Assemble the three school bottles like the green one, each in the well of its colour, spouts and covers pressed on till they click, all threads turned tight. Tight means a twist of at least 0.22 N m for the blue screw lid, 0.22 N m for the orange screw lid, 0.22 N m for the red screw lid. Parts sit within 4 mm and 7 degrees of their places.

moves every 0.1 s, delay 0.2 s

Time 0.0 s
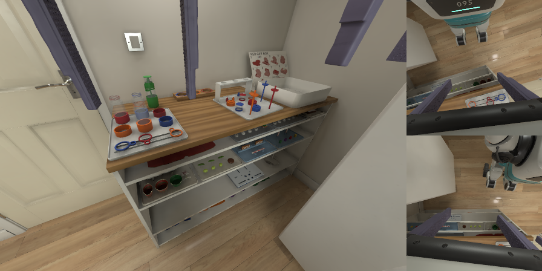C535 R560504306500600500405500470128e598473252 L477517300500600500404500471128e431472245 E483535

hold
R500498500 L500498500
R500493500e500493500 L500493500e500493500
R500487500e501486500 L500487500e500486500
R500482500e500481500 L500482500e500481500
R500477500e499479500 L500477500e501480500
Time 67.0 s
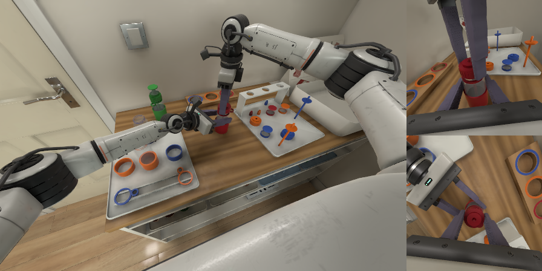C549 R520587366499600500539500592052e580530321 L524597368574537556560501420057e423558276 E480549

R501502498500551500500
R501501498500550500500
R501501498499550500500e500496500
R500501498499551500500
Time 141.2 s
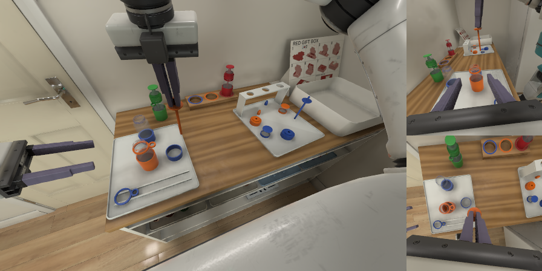C549 R473548323498598519599499514006e545498315 L421578305583532545548500412072e367545200 E480549

R450503492501484501500
R466509495501488501500
R482513499500493501500
R494510501
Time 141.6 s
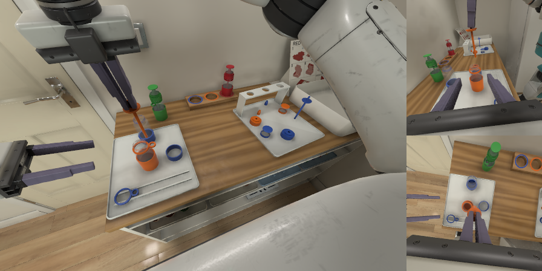C549 R450548318494598518592499539006e526499310 L421578305583532545548500412072e367545200 E480549

hold
R500500501501500501500
hold
hold
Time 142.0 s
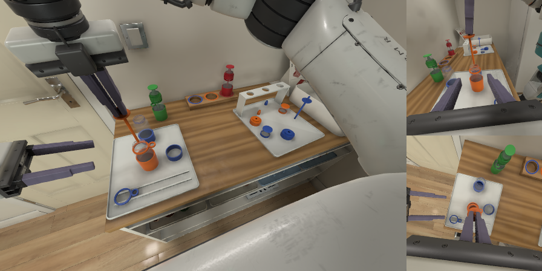C549 R447552318493598517590499543006e525501310 L421578305583532545548500412072e367545200 E480549

R500505499500500501500
R499511497
R499519498498500500500
R500525499495500498500
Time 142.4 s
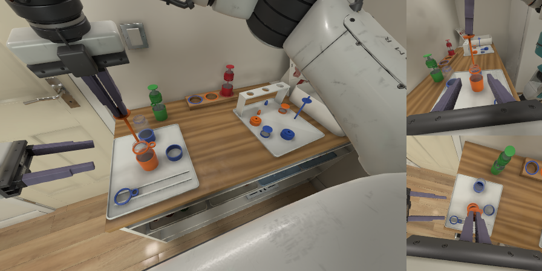C549 R447553318491598518590500543006e526502311 L421578305583532545548500412072e367545200 E480549

R500530500494500497500
R500534499493500497500
R500535499493500497500
R500533499494500497500
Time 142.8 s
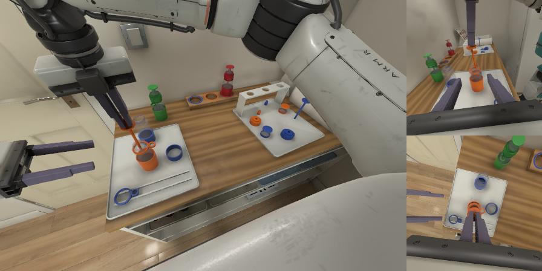C549 R446563318494599512590500543006e525507313 L421578305583532545548500412072e367545200 E480549

R500526500494500497500
R501518500495500498500
R501511500
R500506500
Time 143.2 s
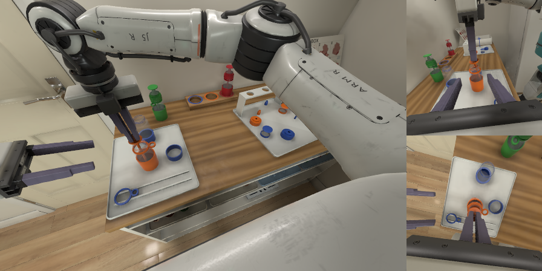C549 R446577317498600502590501543006e522516314 L421578305583532545548500412072e367545200 E480549

R499502501500500500500
R498501502
R499501503
R499501503501500500500
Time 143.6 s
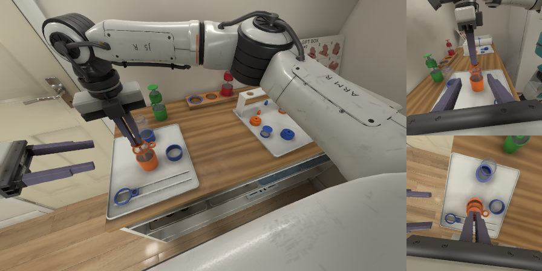C549 R446581318499600500590501543006e522518315 L421578305583532545548500412072e367545200 E480549

R499501501505500502500
R500502499510500505500
R502502498511500506500
R501502498510500505500
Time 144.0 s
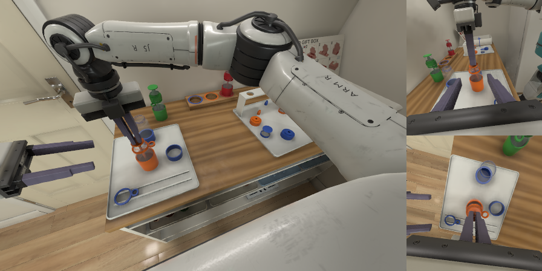C549 R446581318497600505590500543006e524516315 L421578305583532545548500412072e367545200 E480549

R500501499506500503500
hold
hold
hold
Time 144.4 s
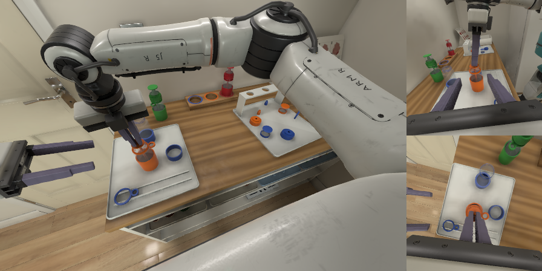C549 R446582318491598517590501543006e527515316 L421578305583532545548500412072e367545200 E480549

hold
R500501500
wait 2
R500501500501500500513
hold
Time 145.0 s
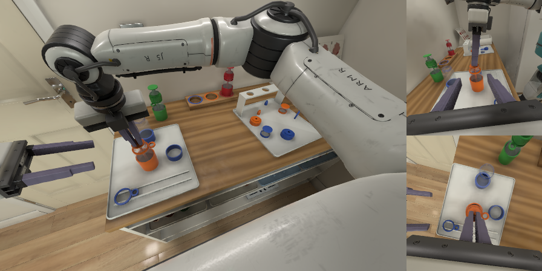C549 R446582318491598517590501543006e527515316 L421578305583532545548500412072e367545200 E480549

hold
R499501501
hold
hold
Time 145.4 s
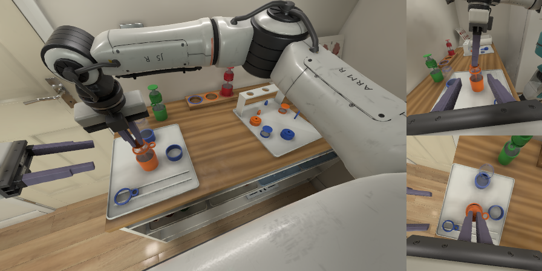C549 R446582318491598518590500543019e527515316 L421578305583532545548500412072e367545200 E480549

R500493500
R501481500
R509475504499495500500
R522478511498487499500
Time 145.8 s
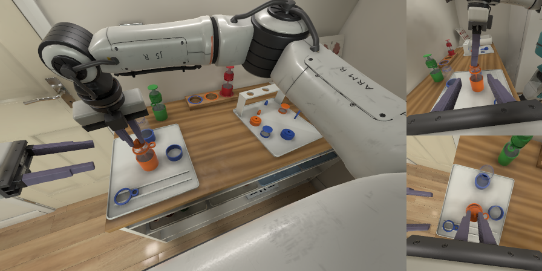C549 R446578318491598518590500543019e527513316 L421578305583532545548500412072e367545200 E480549

R533485517498482499500
R540492520498479499500
R544497521499478498540
R545500522499478498540
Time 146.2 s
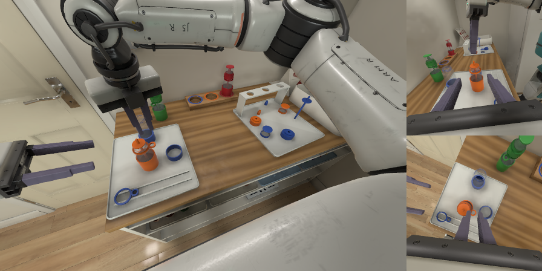C549 R457571323488598514579501561019e537511319 L421578305583532545548500412072e367545200 E480549

R544502522498478498540
R544504522498478497540
R545504522499478497540
R545504522499478498521
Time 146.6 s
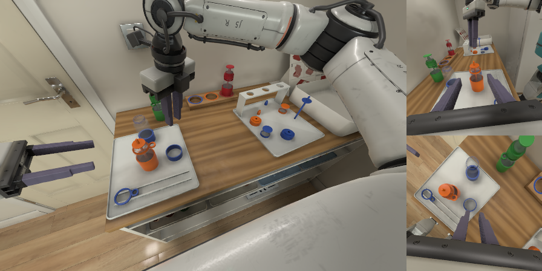C549 R480572334487599507550501586047e562516323 L421578305583532545548500412072e367545200 E480549

R545505522499478498500
R545506522500478497500
R544507523500478497500e527505493
R544507523500478497500e525503492
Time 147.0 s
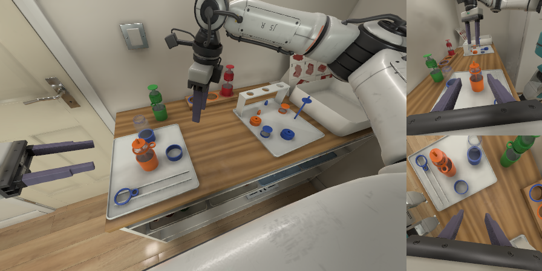C549 R497574343488599502523501597063e575520321 L421578305583532545548500412072e367545200 E480549

R545507523500478497500
R545508522500478497500
R545509522501478498500
R544510523501477498500
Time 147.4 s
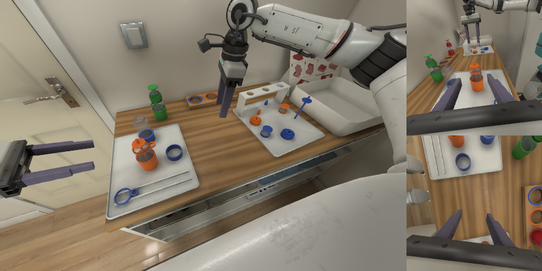C549 R520577354492600498485501599068e589523317 L421578305583532545548500412072e367545200 E480549

R544511523501477498500
R544511523501478498500
R544512522502478497500
R544514523502478497500
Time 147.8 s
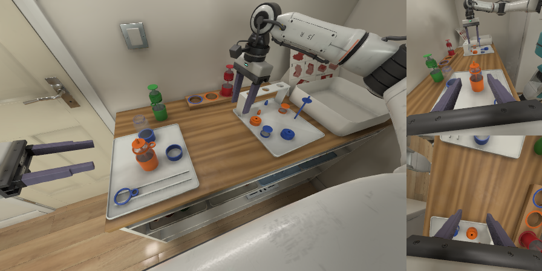C549 R540582364495600497452500588068e596526314 L421578305583532545548500412072e367545200 E480549

R542516522502478498500
R540519521502478499500
R532524517502481498500
R520531511501487499500
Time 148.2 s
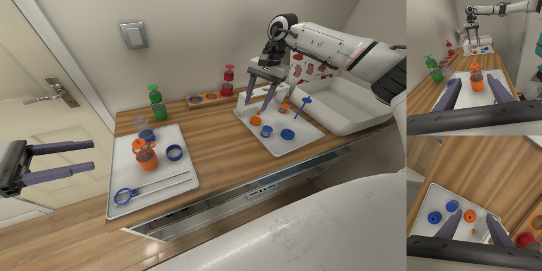C549 R559589374499600499426500567068e600529312 L421578305583532545548500412072e367545200 E480549

R509533506501493499500e502508499
R503529502501497499500e501506500
R500519500
R499508500
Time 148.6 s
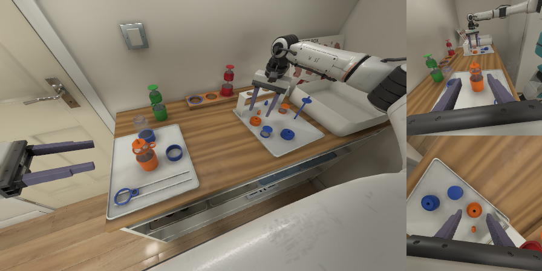C549 R565602377500600500418500557068e600533311 L421578305583532545548500412072e367546200 E480549

hold
hold
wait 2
R500508500
R501517500
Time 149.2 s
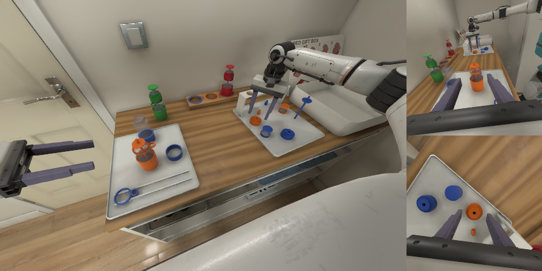C549 R565605377500600500418500557068e601534311 L421578305583532545548500412072e367545200 E480549

R501521500
R500519500
R500516500
R500511500
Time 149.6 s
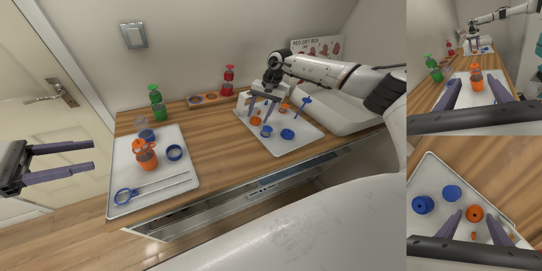C549 R565612377500600500418500557068e600537311 L421578305583532545548500412072e367545200 E480549

R500506500
hold
hold
R500500500500500500480
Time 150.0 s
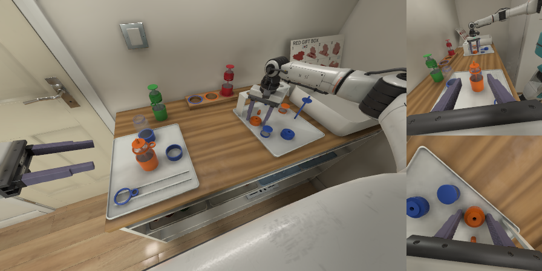C549 R565616377500600500418500557068e600538312 L421578305583532545548500412072e367545200 E480549

hold
hold
hold
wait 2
R500499500500500500493
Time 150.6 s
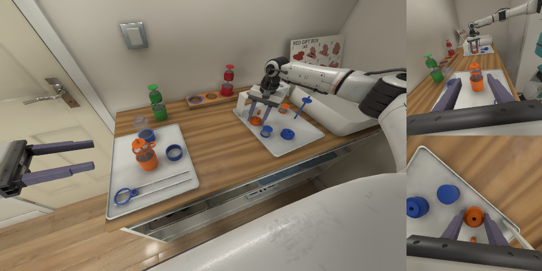C549 R565616377500600500418500557053e600538312 L421578305583532545548500412072e367545200 E480549

hold
R500500500500500500504
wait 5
R497488499500498500500
R492476496500495500500
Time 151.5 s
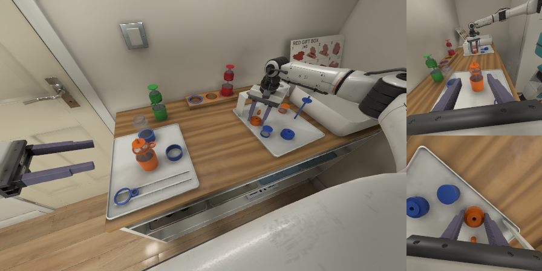C549 R565616377500600500418500557052e600538312 L421578305583532545548500412072e367545200 E480549

R480471490500489500500
R467471483500484500500
R457472478499480500500
R451474475499478500500
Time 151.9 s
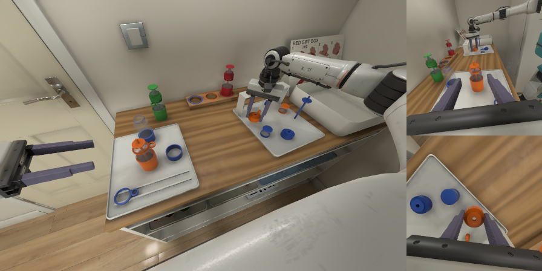C549 R559606374500600501411500546052e600535311 L421578305583532545548500412072e367545200 E480549

R449476475499478500500e484489509
R448478474499478500500e481488510
R448480474500478500500
R448481474500478500500
